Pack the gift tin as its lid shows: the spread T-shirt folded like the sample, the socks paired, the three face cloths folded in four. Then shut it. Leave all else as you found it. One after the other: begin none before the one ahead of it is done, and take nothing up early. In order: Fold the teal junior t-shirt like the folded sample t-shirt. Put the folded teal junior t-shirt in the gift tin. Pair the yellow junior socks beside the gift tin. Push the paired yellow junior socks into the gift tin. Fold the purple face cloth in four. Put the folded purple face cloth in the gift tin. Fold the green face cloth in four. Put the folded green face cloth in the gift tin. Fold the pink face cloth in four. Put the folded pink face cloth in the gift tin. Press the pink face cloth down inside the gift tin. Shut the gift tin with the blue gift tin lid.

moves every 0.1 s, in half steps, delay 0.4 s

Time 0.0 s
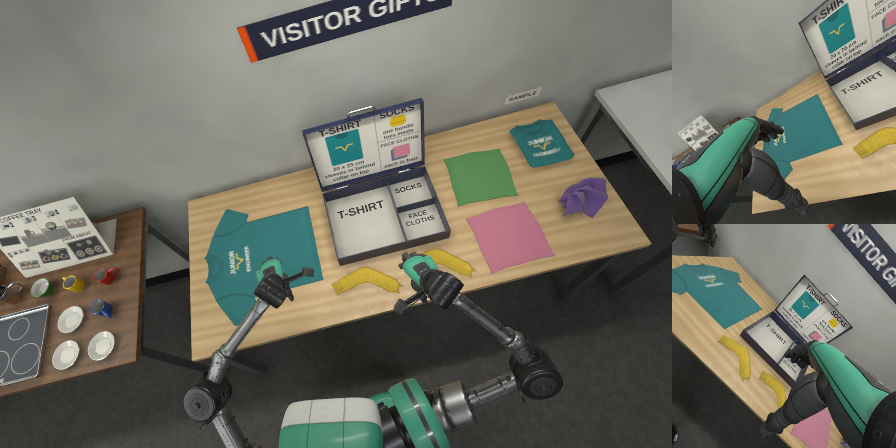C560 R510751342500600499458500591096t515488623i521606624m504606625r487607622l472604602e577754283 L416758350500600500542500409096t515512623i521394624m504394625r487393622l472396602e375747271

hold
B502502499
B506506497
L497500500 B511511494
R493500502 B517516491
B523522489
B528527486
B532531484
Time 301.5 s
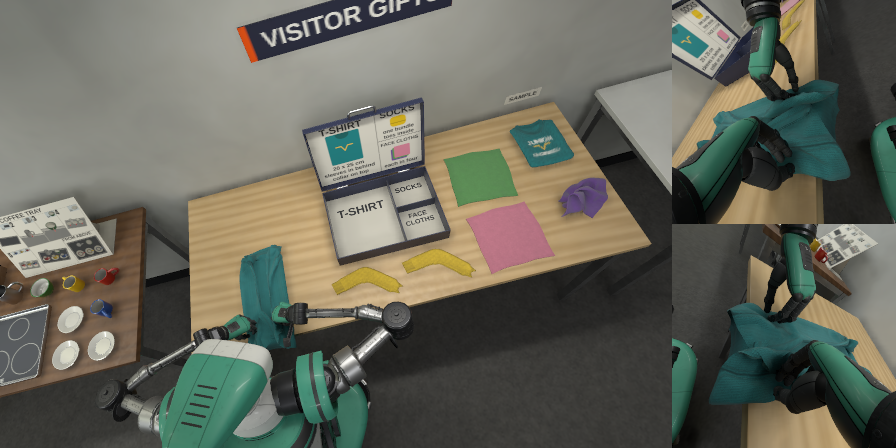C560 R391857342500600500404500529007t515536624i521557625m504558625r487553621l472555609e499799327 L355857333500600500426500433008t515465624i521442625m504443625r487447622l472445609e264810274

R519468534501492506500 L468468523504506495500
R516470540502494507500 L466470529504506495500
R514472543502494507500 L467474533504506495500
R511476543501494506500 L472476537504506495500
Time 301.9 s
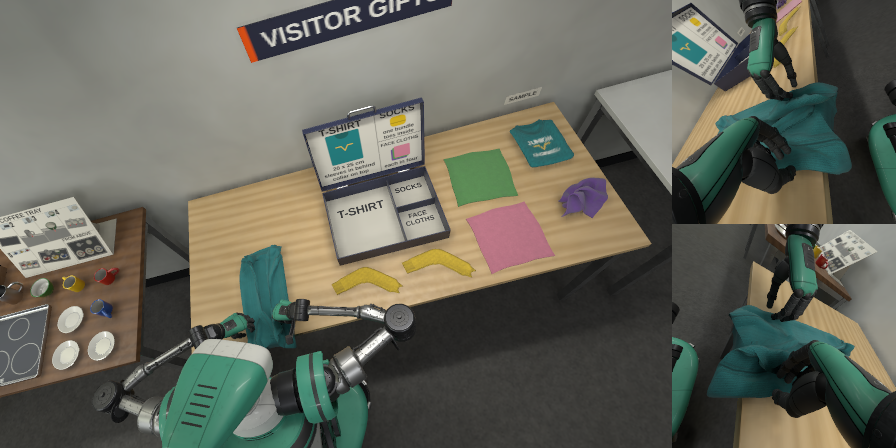C560 R393852344498600500403498524018t515530624i521563625m504563625r488562621l472564609e501797324 L352852335501600501422501437018t515470624i521436625m504436625r487438621l473435609e263807272

R507478545501496506500 L476478538504504495500
R504478545502498504500 L478478539504504495500
R503478547502498504500 L478480542502504494500
R502478548501496506500e491492514 L477478543
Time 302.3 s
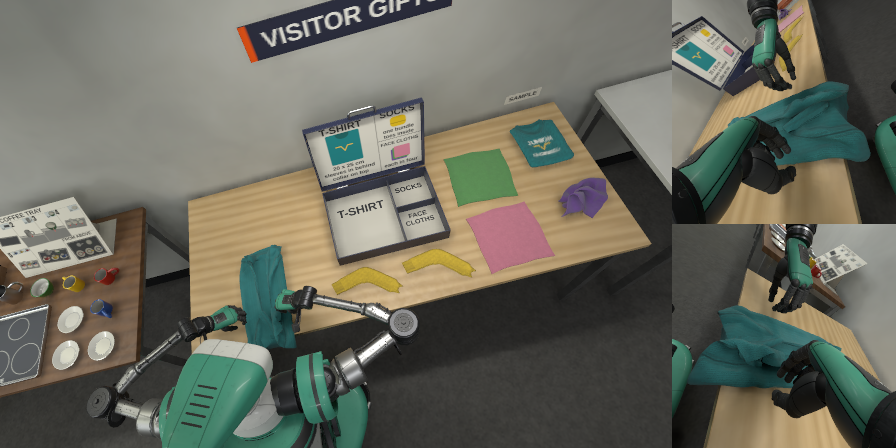C560 R396846353494600501402494519019t515530624i521564625m504564625r487564621l472567609e503796322 L345846342505600504420506441019t515470624i521436625m504436625r487435621l472433609e262804269

R500480550501496506500 L477480546503502497500e503496521
R500482552502498504500 L479482547504502495500
R499482551502498504500 L480482549504502495500
R496486551501498506500 L482486547504502495500
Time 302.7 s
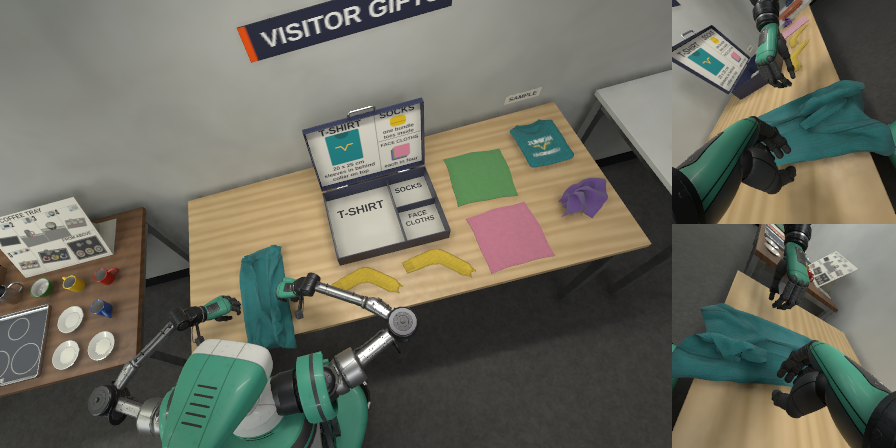C560 R396842363490600501402490517019t515530624i521564625m504564625r487565621l472567609e501795324 L340842350508600505418510443019t515470624i521436625m504436625r487435621l472433609e262804272

R495486553501498506500 L482486550504502495500
R496490551501496506500 L485490550503504497500
R495494550502496507500 L485492550503504497500
R492498550502498507500 L486496548504502495500
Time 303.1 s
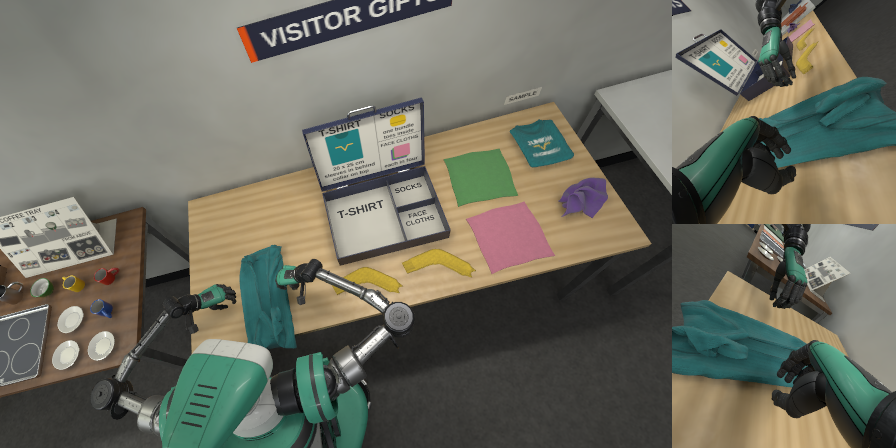C560 R396838374487599502402487515019t515530624i521564625m504564625r487565621l472567609e498794328 L336838361512599507418514445019t515470624i521436625m504436625r487435621l472433609e264805277

R490498549502498507500 L487498549505502494500
R490498549502496507500 L489500548505504494500
R490500549502496507500e476504522 L489500548505504494500
R490502549501496508500e472504524 L490500549505504494500e516504531
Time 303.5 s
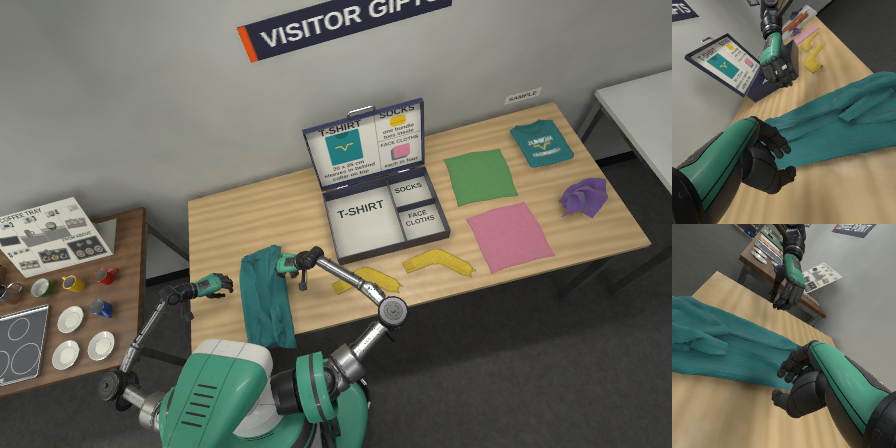C560 R394837385482598502402482513019t515530624i521564625m504564625r487565621l472567609e494796333 L333837372515598509417517447019t515470624i521436625m504436625r487435621l472433609e266807284

R487500549501496508500 L491502552505504494500
R487502549501496508500 L491500552505504494500
R487504549501498508500 L492504550504502493500
R487504549502498507500 L492504550505502494500
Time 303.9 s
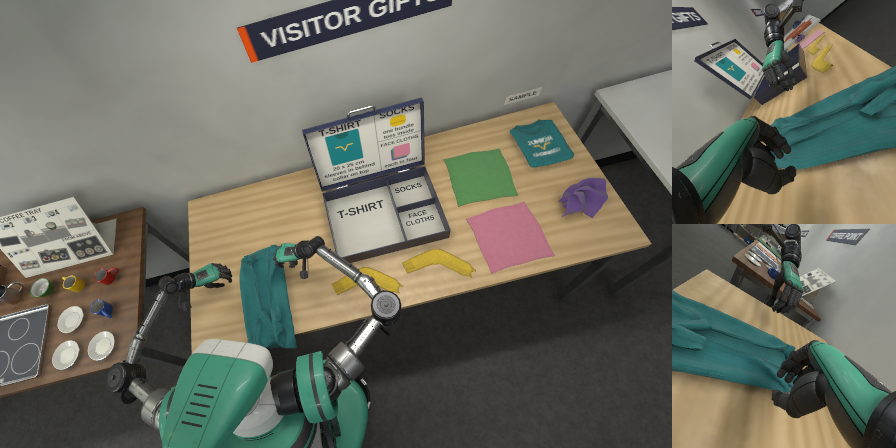C560 R392837396477597502403477509019t515530624i521564625m504564625r487565621l472567609e488797338 L331837382520597511416523450019t515470624i521436625m504436625r487435621l472433609e270809291

R485506550504496508500 L493506552505504494500
R486506545502496507500 L494506547505504494500
R486506538501498506500 L495506540504502495500
R488504529501498506500 L497504531504502495500
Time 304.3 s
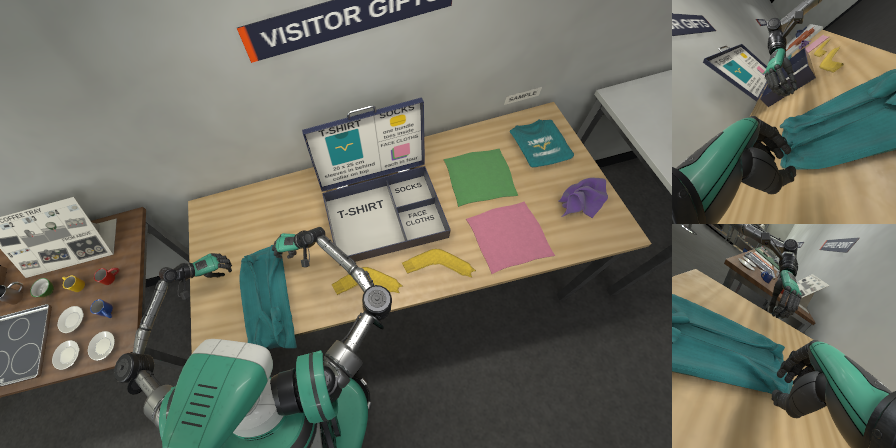C560 R389837406471596501404471507019t515530624i521564625m504564625r487565621l472567609e481800343 L329837393525596514416529453019t515470624i521436625m504436625r487435621l472433609e275811299

R491504521 L499504523
R495502512502500501500 L500502513
R499500504502500501500
hold
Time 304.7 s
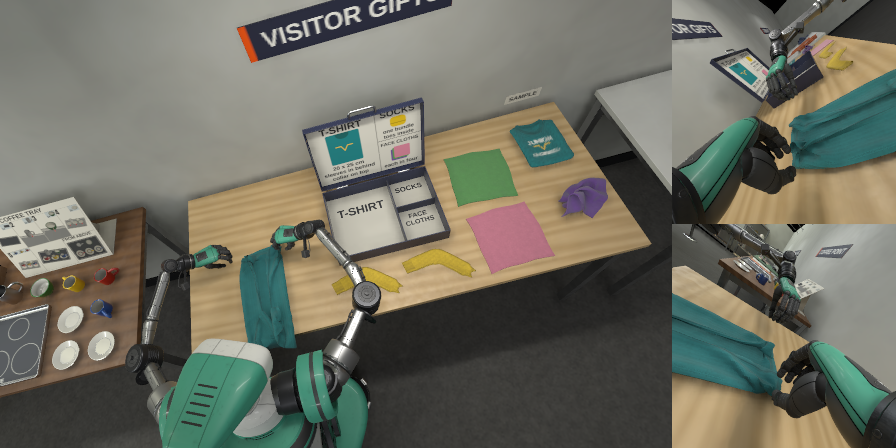C560 R385839415467594501406467504019t515530624i521564625m504564625r487565621l472567609e472803348 L328839402530594515417533456019t515470624i521436625m504436625r487435621l472433609e281812306

hold
L500500500
L500502500
L500504500499500502500
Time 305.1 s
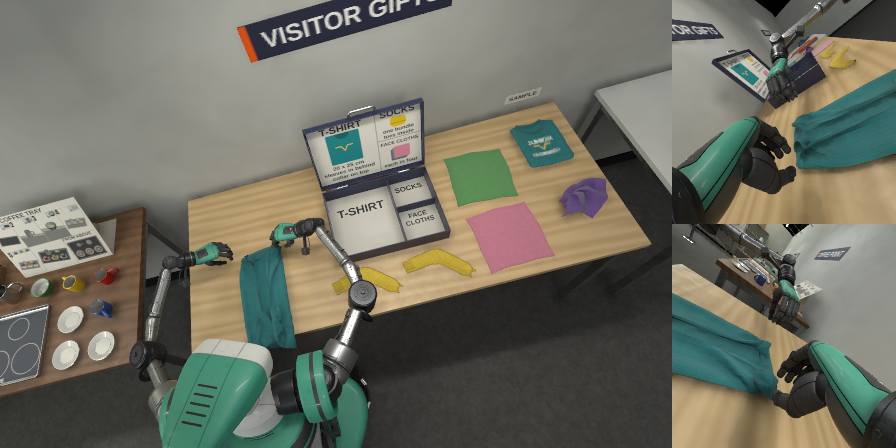C560 R385839416466594501406466504019t515530624i521564625m504564625r487565621l472567609e470804348 L328839404530594516417534456019t515470624i521436625m504436625r487435621l472433609e282812307

L502508501499502504500
L502510501498502506500
L503512503496502507500
L503512503495500509500
L506512502495500509500
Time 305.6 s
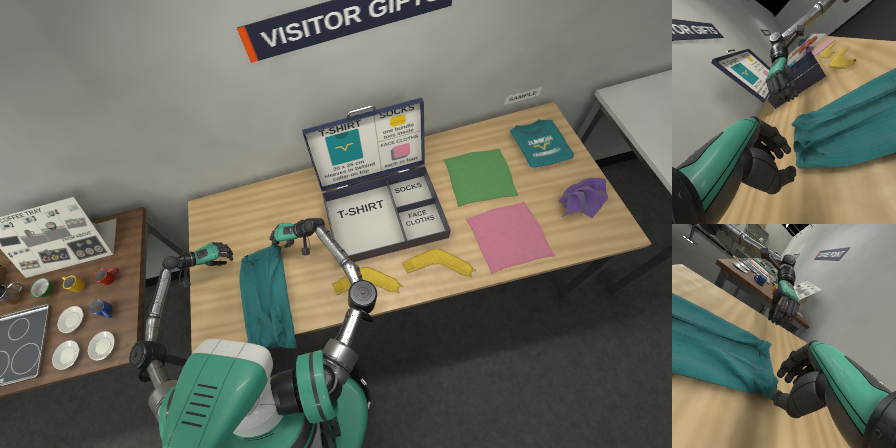C560 R385839416466594501406466504019t515530624i521564625m504564625r487565621l472567609e470804348 L328840404529594515416533456019t515470624i521436625m504436625r487435621l472433609e283812308

L504514501496502507500
L504516501496502507500
L506514502495502509500
L507512504495502509500e509488511
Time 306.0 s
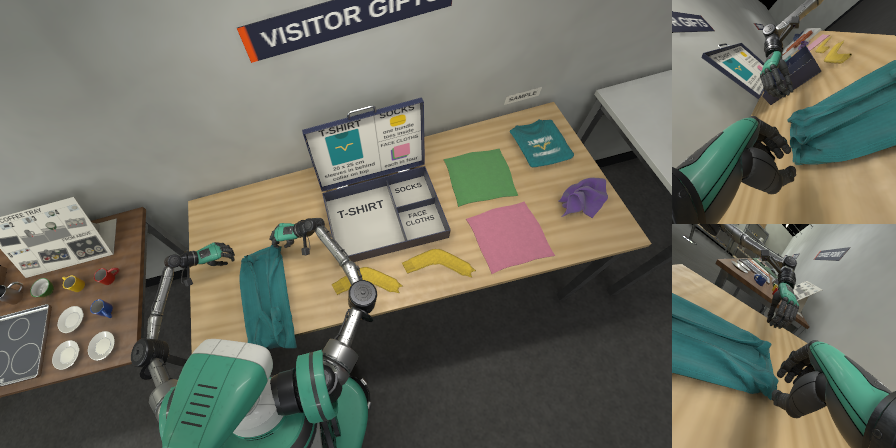C560 R385839416466594501406466504019t515530624i521564625m504564625r487565621l472567609e470804348 L328843404524596512414527456019t515470624i521436625m504436625r487435621l472433609e284811309

L506514502497502510500
L506514502498500509500
L509514502496500507500
L509514502496502507500
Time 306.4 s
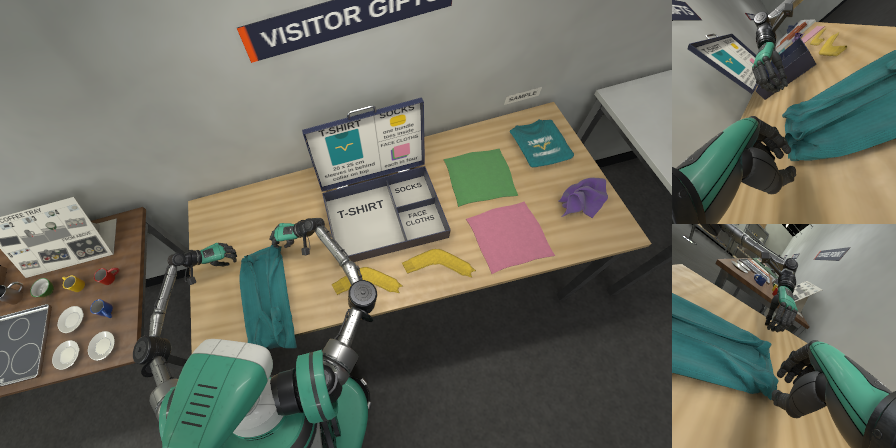C560 R385839416466594501406466504019t515530624i521564625m504564625r487565621l472567609e470804348 L329846405519598509412520457019t515470624i521436625m504436625r487435621l472433609e287810312

L510516503495502509500
L512516505495502509500
L513514503496502507500
L516512503498502506500
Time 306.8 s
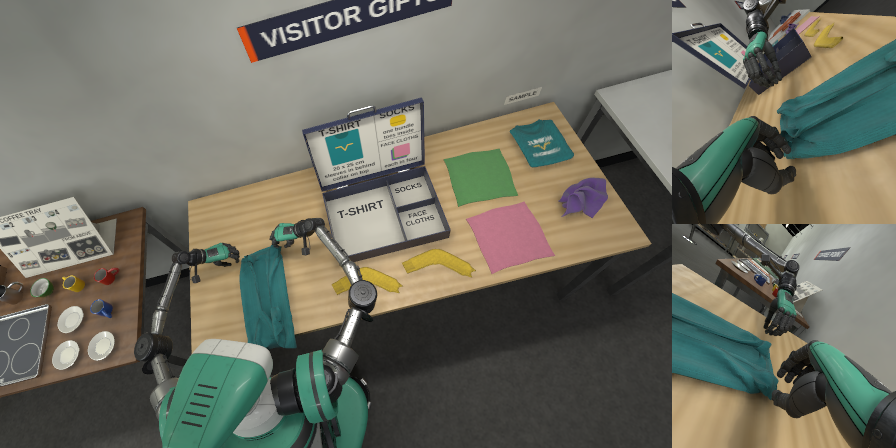C560 R385839416466594501406466504019t515530624i521564625m504564625r487565621l472567609e470804348 L331849405513599506411514457019t515470624i521436625m504436625r487435621l472433609e289810314

L517508504498502506500
L519504505
L520502507
L520500507
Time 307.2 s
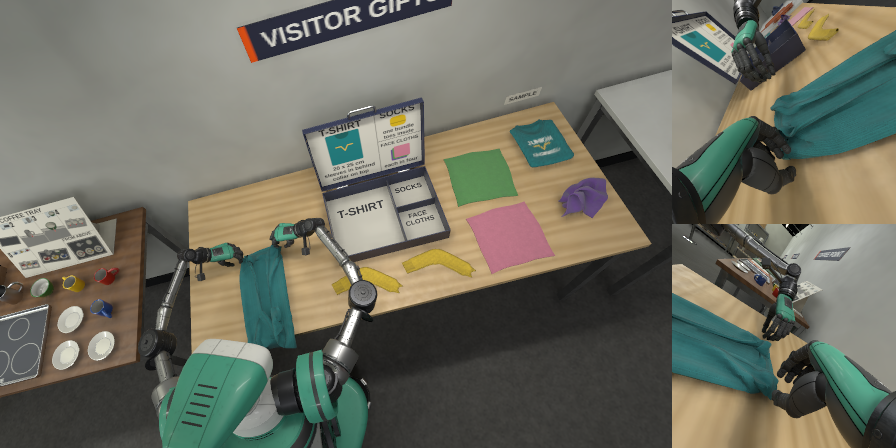C560 R385839416466594501406466504019t515530624i521564625m504564625r487565621l472567609e470804348 L333853406507600503409507458019t515470624i521436625m504436625r487435621l472433609e292809316

L523500506
L525500508
L526500509
L526500509
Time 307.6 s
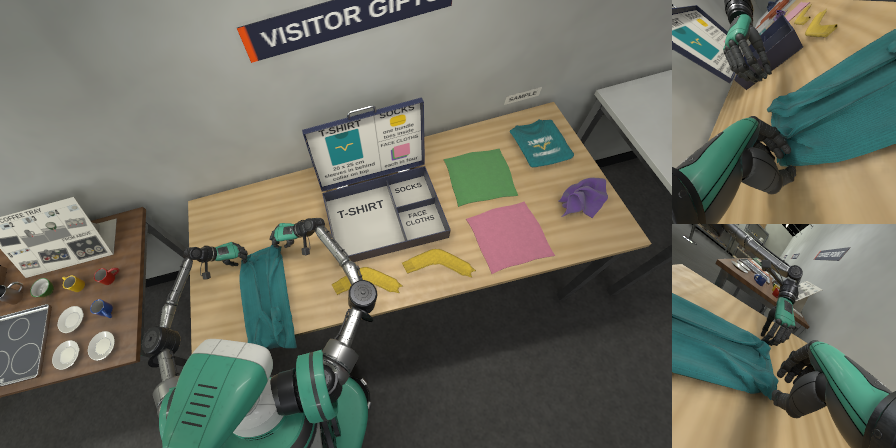C560 R385839416466594501406466504019t515530624i521564625m504564625r487565621l472567609e470804348 L337854407505600502409505459019t515470624i521436625m504436625r487435621l472433609e295809319

L525500508
L523500506
L522500508
L522500508
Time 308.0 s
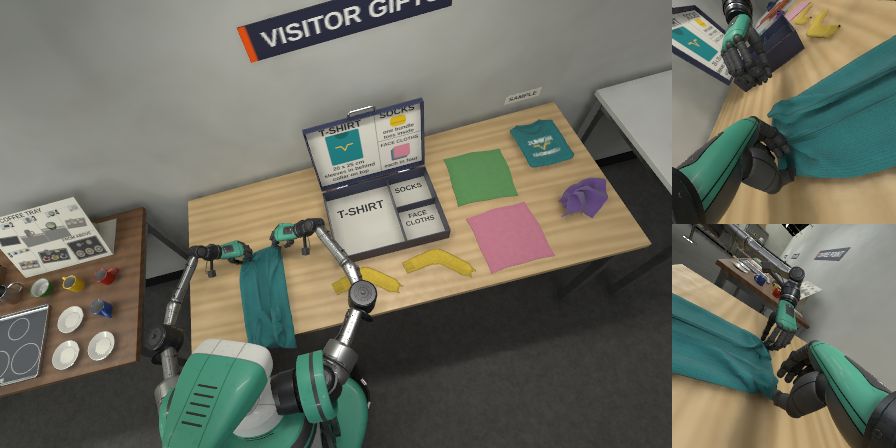C560 R385839416466594501406466504019t515530624i521564625m504564625r487565621l472567609e470804348 L342854409505600502409505459019t515470624i521436625m504436625r487435621l472433609e299809321

L522500508
L520500507
L516498506
L512498505
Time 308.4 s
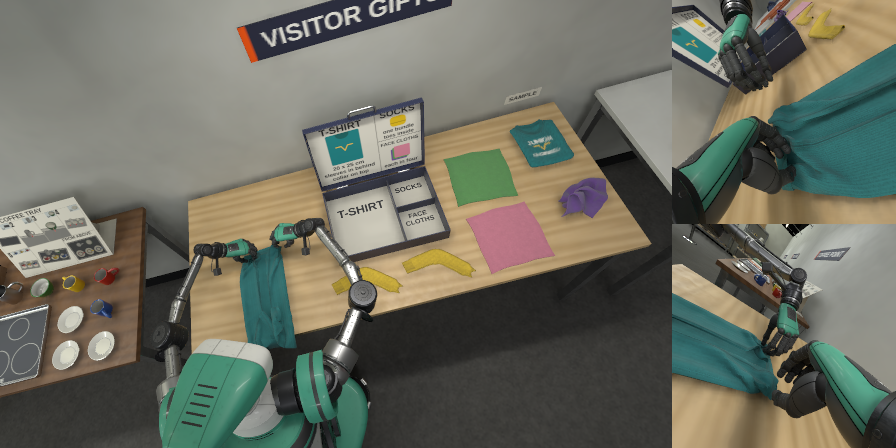C560 R385839416466594501406466504019t515530624i521564625m504564625r487565621l472567609e470804348 L347854411505600502409505459019t515470624i521436625m504436625r487435621l472433609e303809323

L507500504
L503500503
hold
L501498498
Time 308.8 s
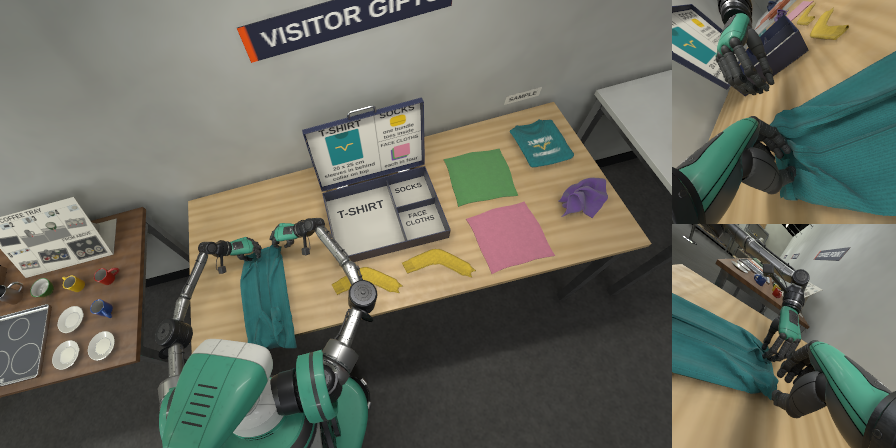C560 R385839416466594501406466504019t515530624i521564625m504564625r487565621l472567609e470804348 L351854412505600502409505459019t515470624i521436625m504436625r487435621l472433609e306808324

hold
hold
hold
hold
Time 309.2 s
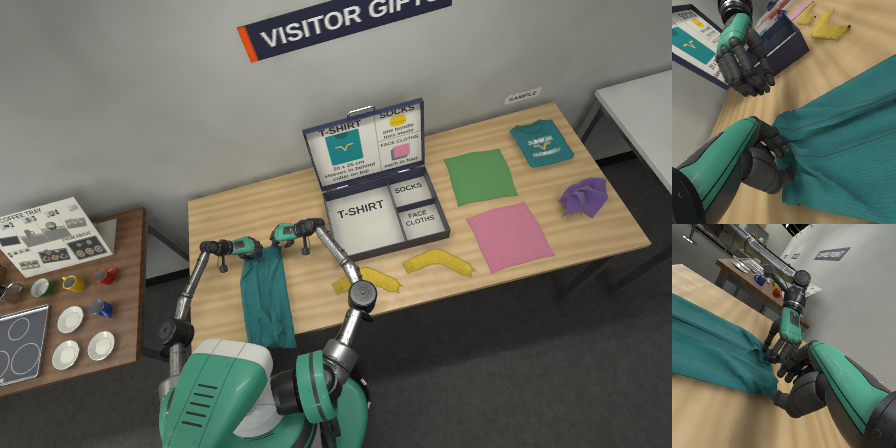C560 R385839416466594501406466504019t515530624i521564625m504564625r487565621l472567609e470804348 L352854413505600502409505459019t515470624i521436625m504436625r487435621l472433609e306808324

R500498500500502500500t500494500i500506500m500506500r500506500l500506500 L500496500t500506500i500494500m500494500r500494500l500494500
R502498501500506497500t500488500i500512500m500512500r500510500l500512500 L500492500t500512500i500488500m500488500r500490500l500489500
R503496500499510494500t500488500i500512500m500512500r500511500l500512500e511484496 L500488500t500512500i500488500m500488500r500489500l500488500
R503496500499512494500r500508500 L500486500r500492500
R503494500499512494500 L500484500
R501496498498514493500 L500484500
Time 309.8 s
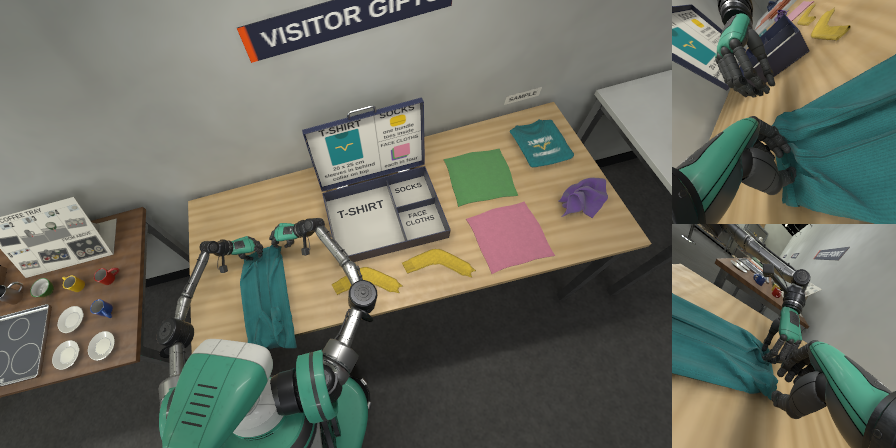C560 R385839417466594502406466506030t515524624i521569625m504570625r487570621l472573609e471803348 L352854413505600502409505459030t515476624i521431625m504430625r487430622l472428610e306808324

R501496498498516493500 L500484500
R503496500499516494500 L500484500e496488499
R501496498499514494500 L500484500500498500500e493488499
R498496499499514494500 L498486499500496500500e491492498
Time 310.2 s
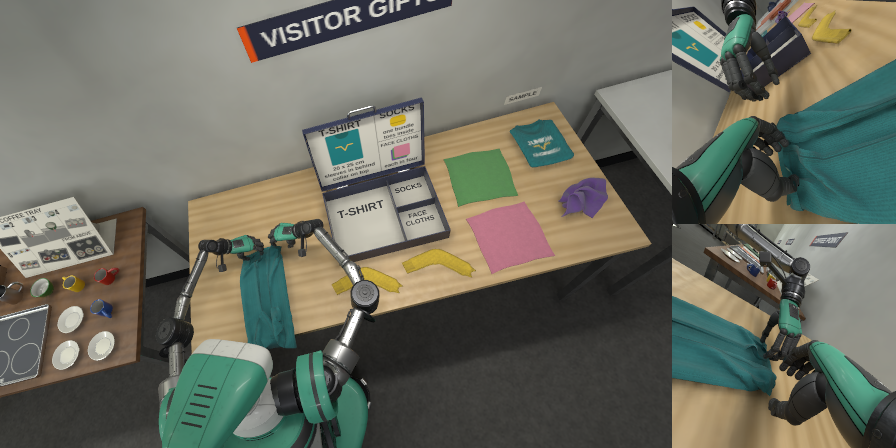C560 R385838417471596504405471515045t515517624i521577625m504577625r487578621l472580609e473800347 L352851413505600502409505459045t515483624i521423625m504423625r487422622l472420609e307807325

R498498499499512494500 L497488497500490500500
R497498500499512494500 L494488498500486500500
R496500499497510495500 L491490495500484500500
R496498499498510496500 L488488495500482500500
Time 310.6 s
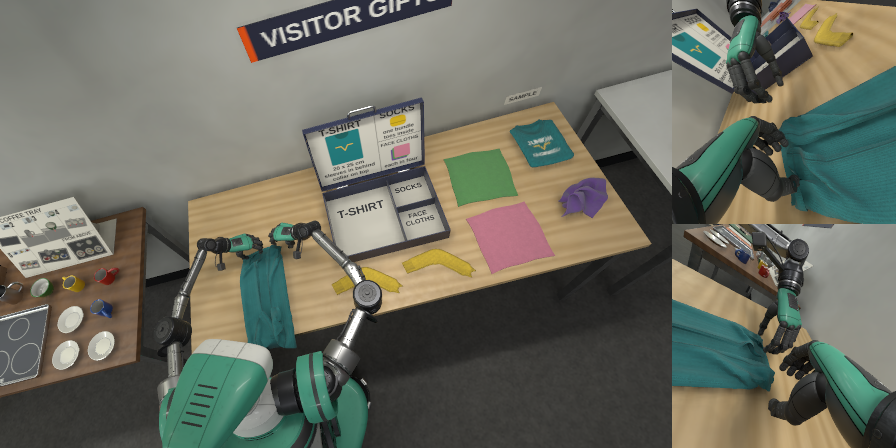C560 R386838417476597506407475525045t515517624i521577625m504577625r487578621l472580609e476798346 L352848413505600502410505458045t515483624i521423625m504423625r487422622l472420609e305805325

R494498501498510496500 L485488496500482500500
R494500501498510496500 L484488494500484500500
R494500501498510496500 L481490492500484500500
R494500501498510496500 L480490493499484502500
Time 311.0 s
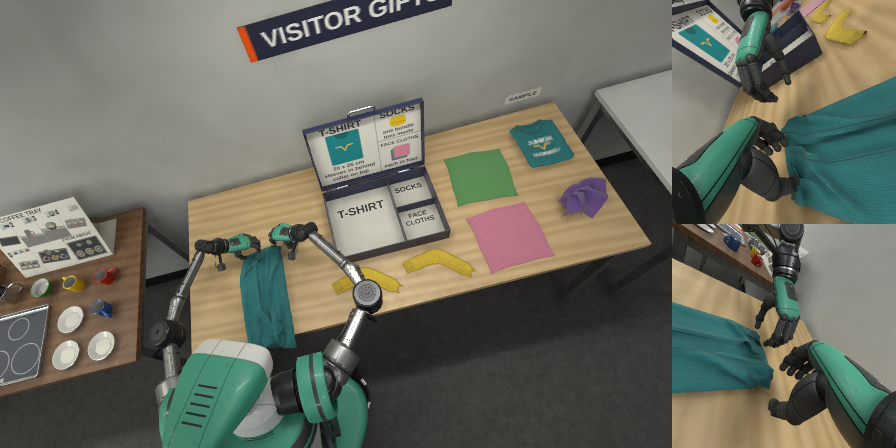C560 R385838417480598507408479533045t515517624i521577625m504577625r487578621l472580609e476795346 L350846412504600502415505447045t515483624i521423625m504423625r487422622l472420609e300804322

R493500499498510496500 L478490492499482502500
R493500499498510496500e492482504 L478490492500482500500
R492500501498510496500 L478490492500484500500
R492498501498510496500 L478490492500484500500
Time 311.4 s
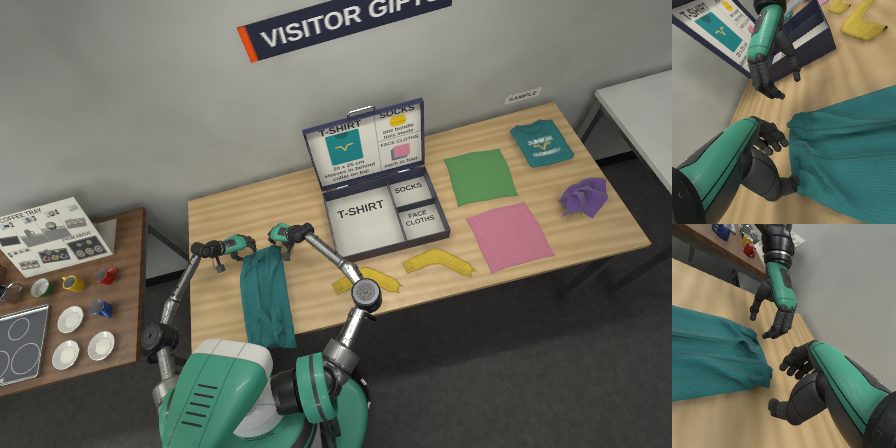C560 R384838417483598507410482540045t515517624i521577625m504577625r487578621l472580609e475793347 L346843411504600503422505437045t515483624i521423625m504423625r487422622l472420609e295804319

R492502501498510496500 L480494493500484500500
R492502501498512496500 L481494495500484500500
R492502501498512496500 L484494494500482500500
R492500501498510496500 L487494494500482500500
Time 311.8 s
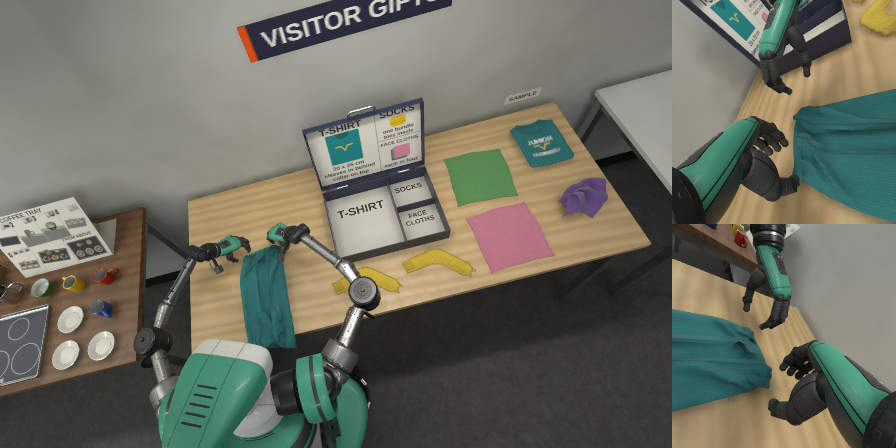C560 R383838417487599506413486547045t515517624i521577625m504577625r487578621l472580609e473790347 L341842410503600503431504428045t515483624i521423625m504423625r487422622l472420609e290802316

R493500499498510496500 L488496495499484502500
R494500501498510496500 L491498498499484502500e491488495
R493502502498512496500 L494498498497484500500
R493502502497512495500 L496500499497484500500
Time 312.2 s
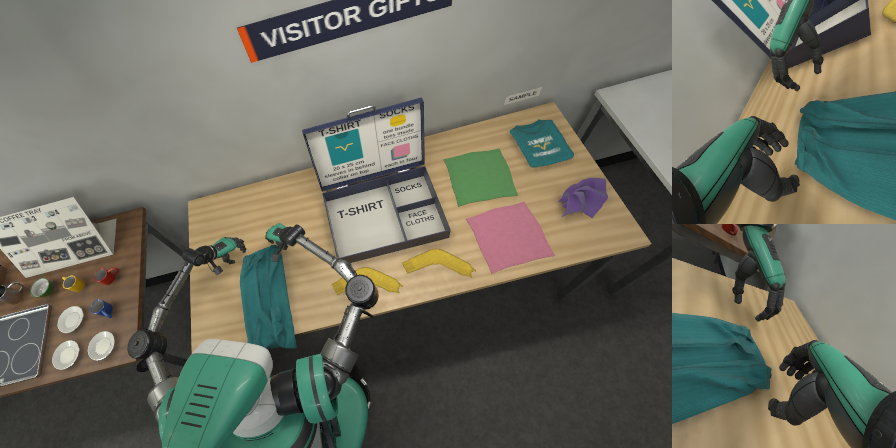C560 R381839418490599506417489554045t515517624i521577625m504577625r487578621l472580609e471788348 L338841409503600504441504420045t515483624i521423625m504423625r487422622l472420609e286801313

R492500501495514496500 L497500500499484502500
R492502501497514497500 L494500501499482502500
R493504502498514496500e483484504 L496500502500482500500
R493504502498514496500 L497500500500484500500
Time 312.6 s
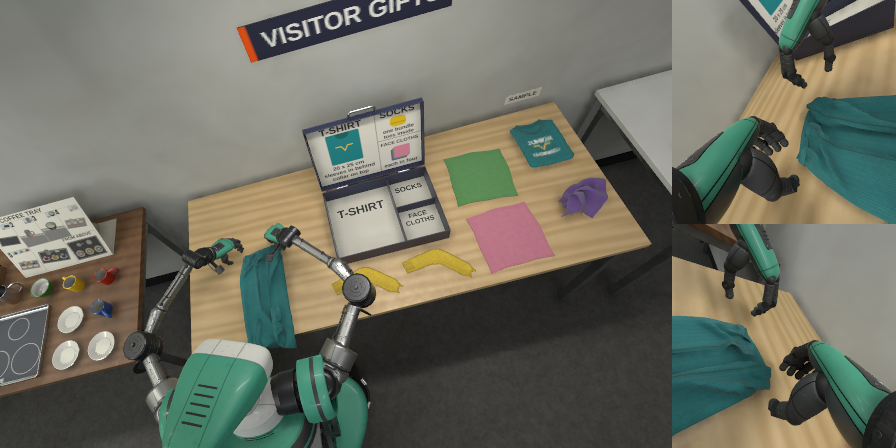C560 R380839418494600505421493561045t515517624i521577625m504577625r487578621l472580609e469787349 L336840408502600502451503413045t515483624i521423625m504423625r487422622l472420609e285800312

R493504502497514497500 L497502500497484500500
R492504501497514497500 L497502503497484500500
R493504502497512497500 L499502504499486502500
R493504502497510497500 L499502502499488502500
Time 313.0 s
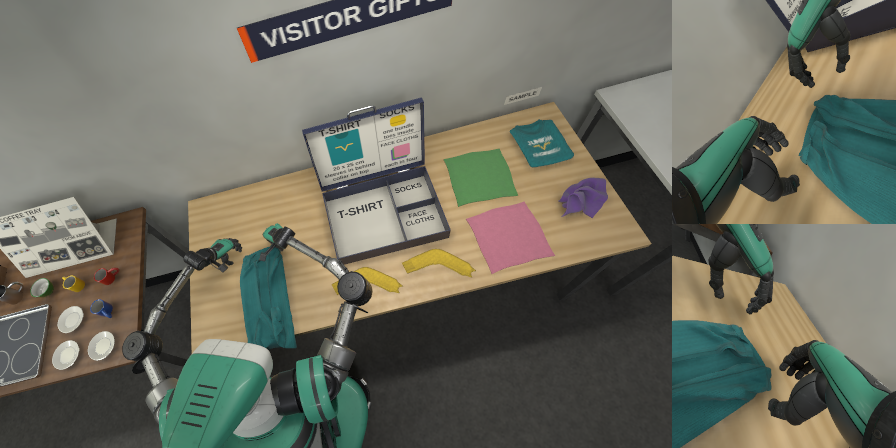C560 R378840418497600503428496569045t515517624i521577625m504577625r487578621l472580609e466784350 L335841409501600502462502408045t515483624i521423625m504423625r487422622l472420609e284799312

R496502499497508497500 L500502500499490502500
R496500499 L500502500500494500500
R498500499501502498500
hold
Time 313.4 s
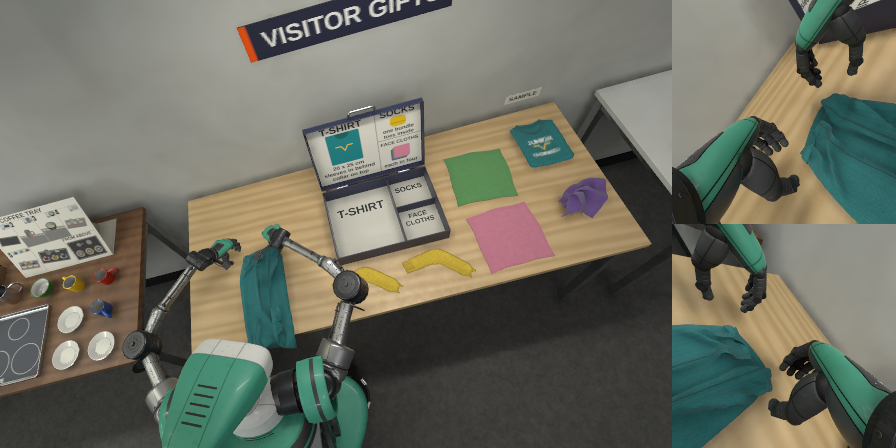C560 R377841419499600500434499575045t515517624i521577625m504577625r487578621l472580609e463783351 L334841409500600500472500404045t515483624i521423625m504423625r487422622l472420609e285798313

hold
hold
hold
L501498498
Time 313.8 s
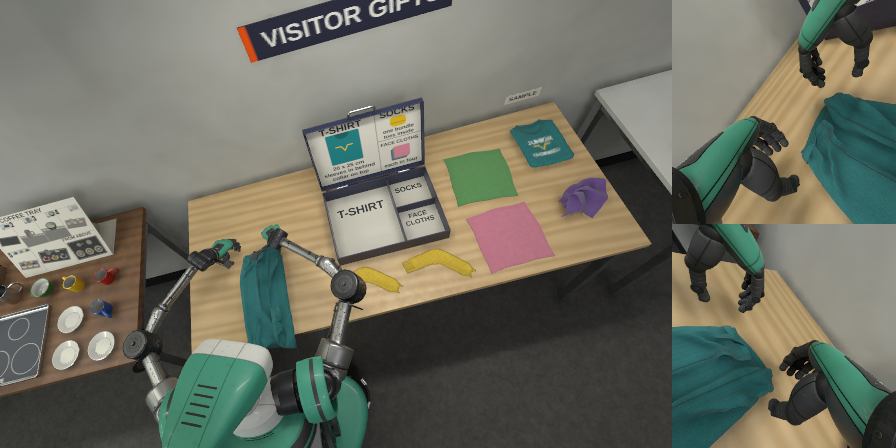C560 R377842419500600500436500577045t515517624i521577625m504577625r487578621l472580609e462783351 L334842409500600500475500403045t515483624i521423625m504423625r487422622l472420609e285798313

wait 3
R497502500 L504504501
R492508504 L510510503
R485514506500498500500 L513518506500502500500
R484518507500496500500 L514522509
R485522508500496500500 L515526510500504500500
R485524508500496500500 L516526508500506500500
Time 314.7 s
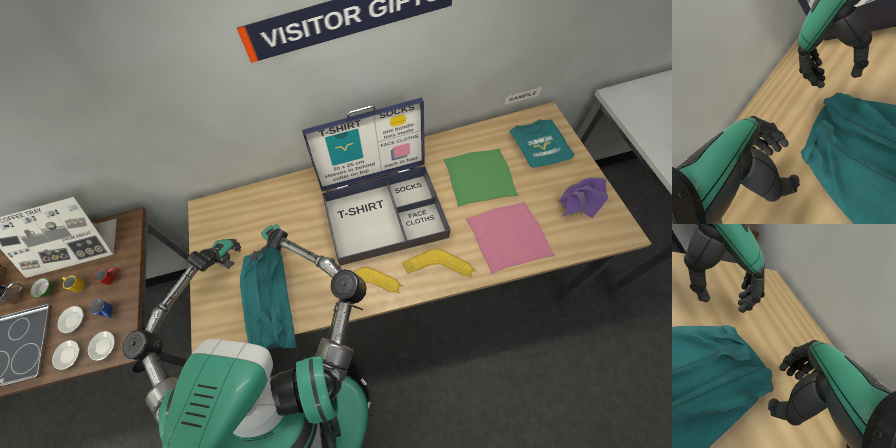C560 R376842419500600500436500577045t515517624i521577625m504577625r487578621l472580609e461783351 L335842409500600500475500403045t515483624i521423625m504423625r487422622l472420609e286799313

R488528508500496500500 L512528507
R489528507500496500500 L508526506500504500500
R493526505 L505524504e505504504
R497520503e493504502 L502518501
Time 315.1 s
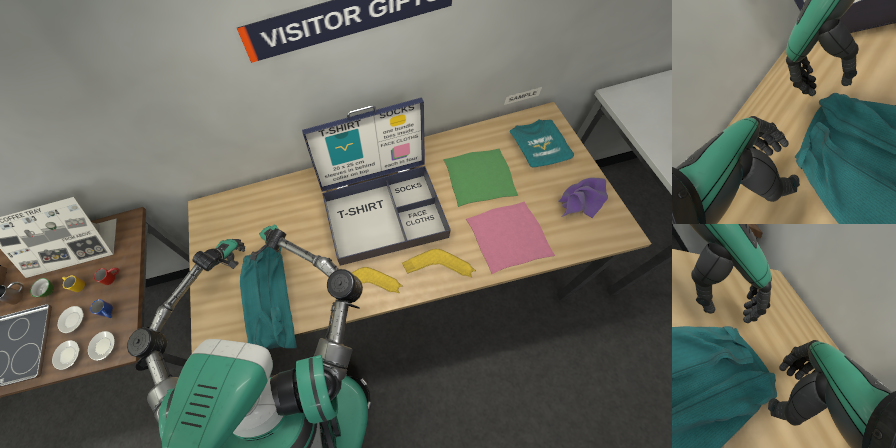C560 R373846420500600500434500575045t515517624i521577625m504577625r487578621l472580609e457786353 L338847411500600500472500404045t515483624i521423625m504423625r487422622l472420609e289801315

R499516502 L502512501
R499510502 L502508501
R500508500
hold
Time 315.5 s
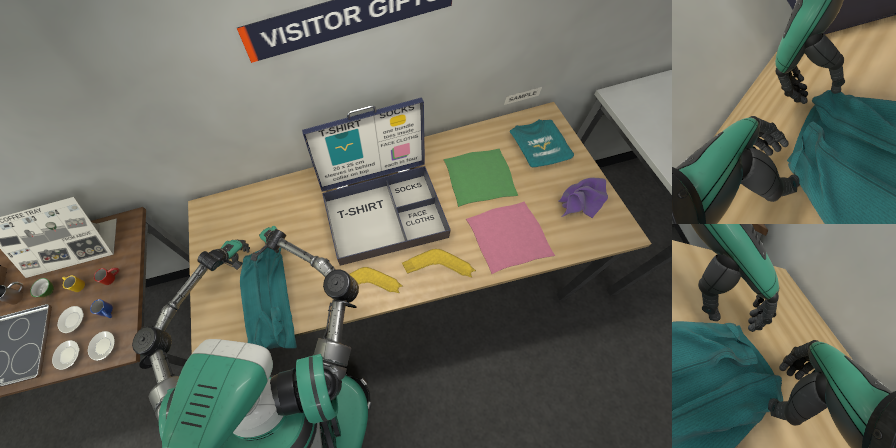C560 R371852422500600500433500574045t515517624i521577625m504577625r487578621l472580609e455789354 L340853412500600500470500405045t515483624i521423625m504423625r487422622l472420609e290802316

hold
L500500497
hold
hold
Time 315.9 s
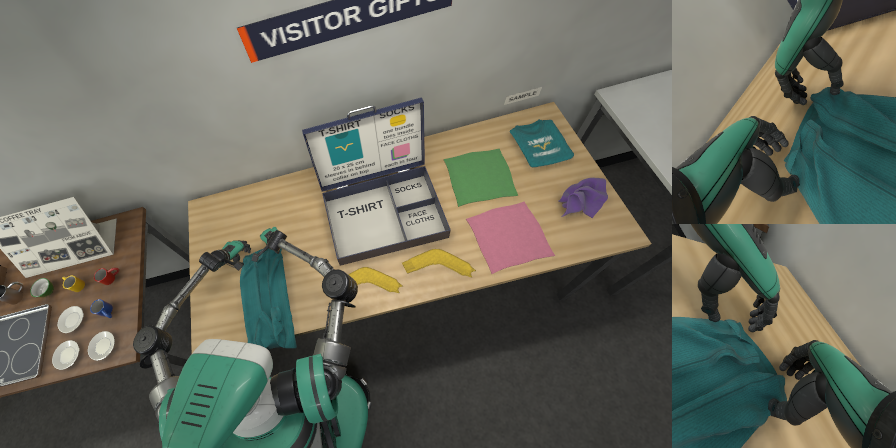C560 R371854422500600500433500574045t515517624i521577625m504577625r487578621l472580609e454789354 L340854413500600500470500405045t515483624i521423625m504423625r487422622l472420609e290803316

R500502500 L500504500
R500508500 L500508500
R498512499 L500512500
R500510500 L500512500
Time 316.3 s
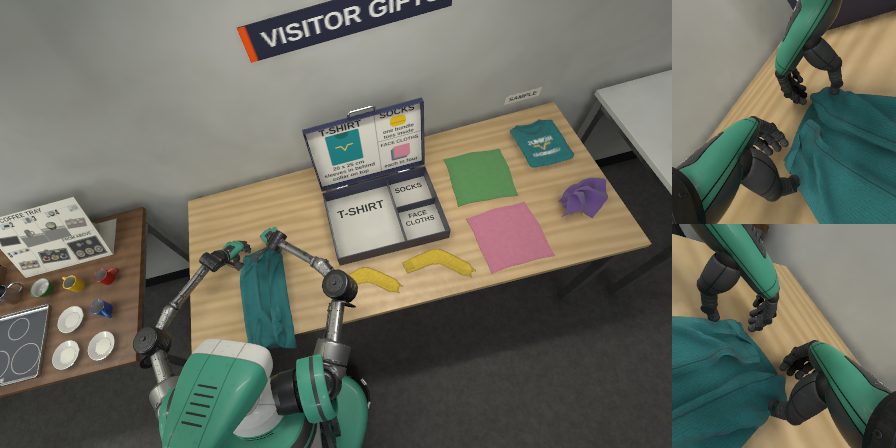C560 R371854422500600500433500574045t515517624i521577625m504577625r487578621l472580609e454789354 L340854412500600500470500405045t515483624i521423625m504423625r487422622l472420609e290803316

R500510500 L500510500
R501510498 L500510500
hold
hold
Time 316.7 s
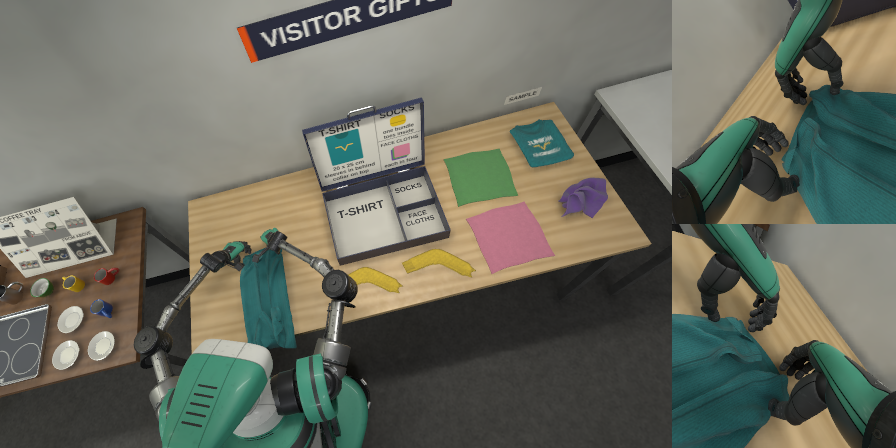C560 R371857422500600500433500574045t515517624i521577625m504577625r487578621l472580609e454790354 L340857413500600500470500405045t515483624i521423625m504423625r487422622l472420609e290804316

R500500500
hold
Rt500499500
Lt500501501
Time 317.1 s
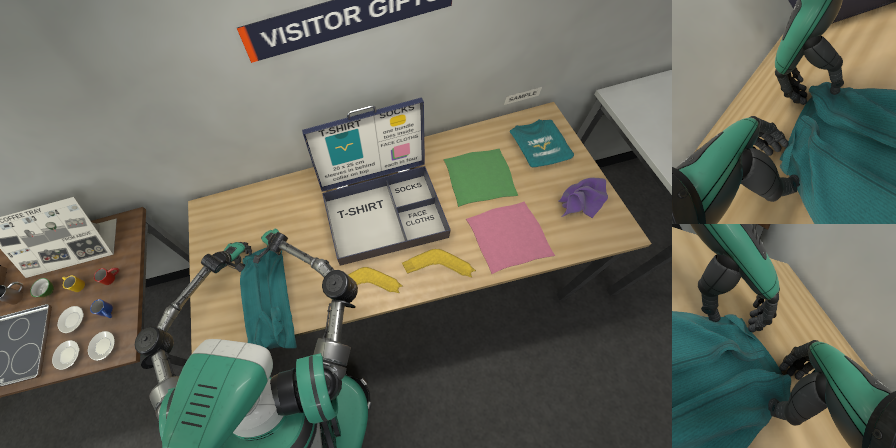C560 R371858422500600500433500574045t515517624i521577625m504577625r487578621l472580609e454791354 L340858413500600500470500405045t515483624i521423625m504423625r487422622l472420609e291805316

hold
R500502500t500499501 L501502498
L501504498
L500504500t501501500
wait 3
R501502498t500505499i500496500m500496500r500495500l500495500 L500504497t501495500i500504501m500505500r500505500l500504500
R503502497 Lt500495500
R504502498t500505499i500496500m500495500r500495500l500495500 L498504496t500495500i500505500m500505500r500505500l500504500
R504502498t500504500i500496500m500496500r500495500l500495500 L498504496t500495500i500507500m500505500r500505500l500504500
R503502497i500496500m500496500r500495500l500495500 L498504496t501495500i500507500m500505500r500505500l500504500
